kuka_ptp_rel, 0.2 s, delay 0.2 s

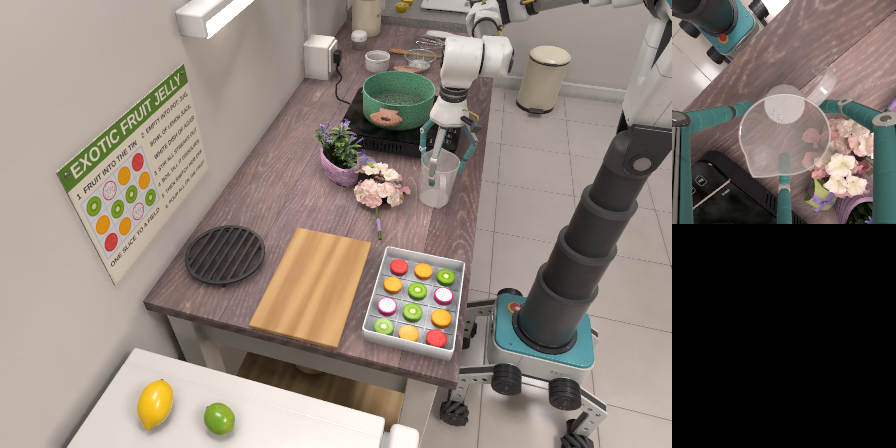R joints 66 22 -88 121 67 -96 78, 410 45 90, 0 -1 -100, 94 33 0, 81, tips 0 -46 199, 41 25 200, -40 24 199. Torso joints 500. Base. Camera 384 1014 808, 21 -69 -69, -96 -29 0

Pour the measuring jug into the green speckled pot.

PTP_REL {A1 0.24, A2 0.02, A3 0.28, A4 0.17, A5 0.39, A6 -0.25, A7 0.07}
GRIP(87.6)
SET_thumb({thumb_x 0.0, thumb_y -1.9, thumb_z 0.2})
SET_index({index_x 2.3, index_y 0.7, index_z 0.1})
SET_middle({middle_x -1.7, middle_y 0.4, middle_z 0.2})
